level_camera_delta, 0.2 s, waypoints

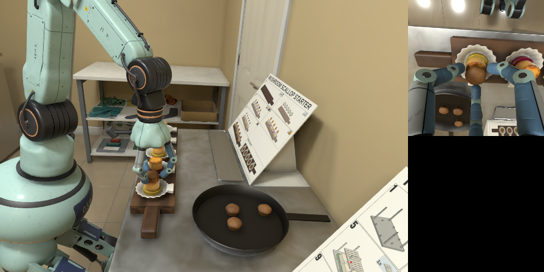R -110 378 579, 0 100 0, 38 0 92, 41, tips 0 -29 147, 25 15 147, -25 14 146. Base. Camera 466, 3 42 91, 100 -7 0

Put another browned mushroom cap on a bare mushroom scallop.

R502486500500500500504t500499500i502501500m498501500 B500500500
